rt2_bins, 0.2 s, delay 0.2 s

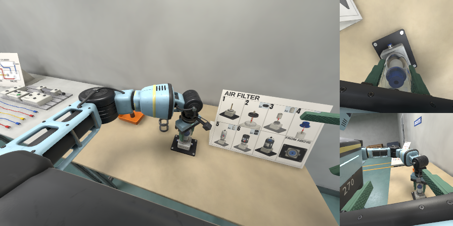R 341 -231 1226, 6 100 -7, 99 -5 9, 110. L 490 35 948, -1 0 -100, -78 62 1, 50. Base. Head 15 42. Camera 140 22 1409, 71 20 -67, 26 -96 0

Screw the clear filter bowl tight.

0 128 128 128 128 128 128 0 128 128 128 128 128 60 161 128 128 128 128 128
